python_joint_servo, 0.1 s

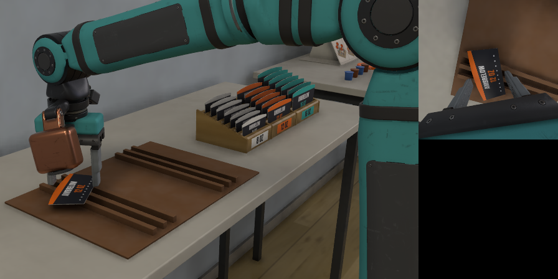R joints 1 2 106 0 73 -120, 663 -12 34, 0 0 -100, -87 -49 0, 71. Camera 16 602 430, 48 -81 -34, -86 -51 2
arm.servo_j([0.020, 0.029, 1.841, -0.002, 1.269, -2.100])
arm.gripper.move(0.071)

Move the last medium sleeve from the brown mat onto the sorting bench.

arm.servo_j([0.020, 0.034, 1.854, -0.002, 1.251, -2.101])
